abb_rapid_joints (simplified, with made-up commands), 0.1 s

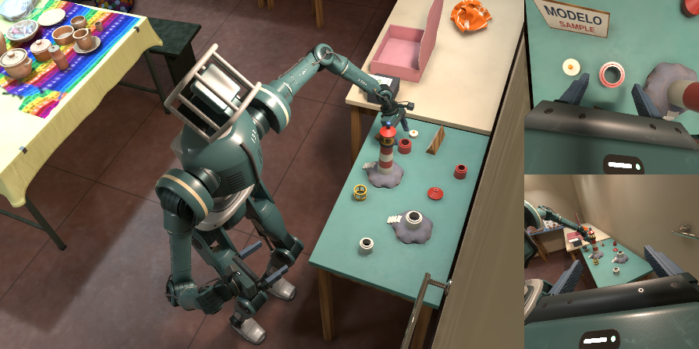R joints 9 29 27 123 -67 87 -46, 370 -221 402, 27 96 -8, 96 -27 11, 110. L joints 21 90 -63 71 -52 30 -41, 357 656 74, 42 0 -91, 0 -100 0, 77. Torso joints 445. Base. Camera 940 -765 1713, -45 46 -77, 81 58 -13
T_ROB_R: MoveAbsJ [9.0,29.1,26.6,122.7,-66.8,87.1,-45.7], v10, fine, tool0;
T_ROB_R: g_MoveTo 110.0;
T_ROB_L: MoveAbsJ [21.2,90.5,-63.4,71.4,-52.3,29.7,-41.2], v10, fine, tool0;
T_ROB_L: g_MoveTo 76.7;
Set_torso [444.9];
Set_base [0.0,0.0,0.0];

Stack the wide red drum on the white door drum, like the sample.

T_ROB_R: MoveAbsJ [9.1,29.1,26.5,122.7,-66.8,87.1,-45.7], v10, fine, tool0;
T_ROB_L: MoveAbsJ [21.4,88.3,-63.1,69.3,-53.2,29.9,-41.4], v100, fine, tool0;
T_ROB_L: g_MoveTo 72.7;
Set_base [-0.1,0.2,0.0];
